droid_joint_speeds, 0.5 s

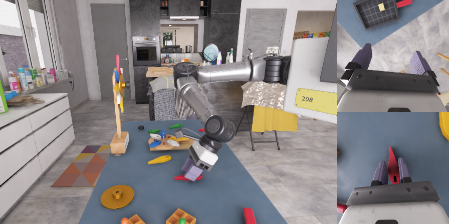R joints 88 37 -114 115 -136 79 114, 519 -181 783, 50 -21 -84, -39 -92 0, 28. L joints 86 54 -63 110 -79 95 -10, 488 235 1048, 10 -30 -95, -93 -37 2, 94. Torso joints 224. Base. Camera 857 248 1159, -49 -82 -30, -85 52 -1

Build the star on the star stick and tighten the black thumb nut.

[0.17, 0.36, 0.02, 0.14, 0.10, -0.06, -0.24, 0.99, 0.00, 0.00, 0.00, 0.00, 0.00, 0.00, 0.00, 0.00, 0.000, 0.000, 0.000, 0.000]
